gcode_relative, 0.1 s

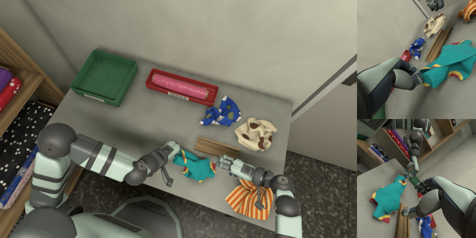R 424 -289 148, 8 49 -87, 15 85 50, 60, tips 12 3 105, 18 76 105, 4 75 105, -10 76 102. L 422 -85 115, 9 -3 -100, -94 32 -10, 0, tips 13 -37 103, 18 -49 105, 3 -48 104, -11 -44 102. Base. Camera 220 -182 957, 39 15 -91, 34 -94 -1

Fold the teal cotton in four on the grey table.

T1 G91 G1 X0.0 Y0.0 Z0.0 A0.0 B0.0 C0.0 S60.1
T2 G91 G1 X3.6 Y3.9 Z9.0 A0.0 B-0.8 C-1.5 S0.0
